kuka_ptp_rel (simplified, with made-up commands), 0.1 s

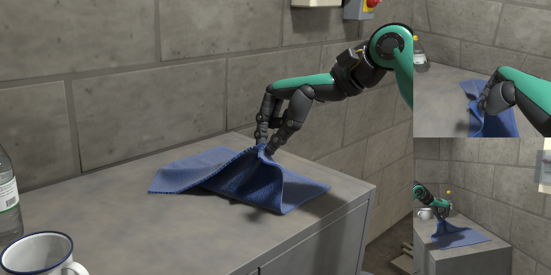R joints 1 3 128 16 -83 14, 605 92 127, 16 38 -91, 99 -7 15, 0, tips 20 51 153, 24 71 155, 9 56 78. Camera 158 631 400, 71 -61 -35, -65 -76 1

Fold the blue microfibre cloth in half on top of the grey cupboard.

PTP_REL {A1 3.58, A2 -0.75, A3 -1.45, A4 5.44, A5 1.34, A6 -2.92}
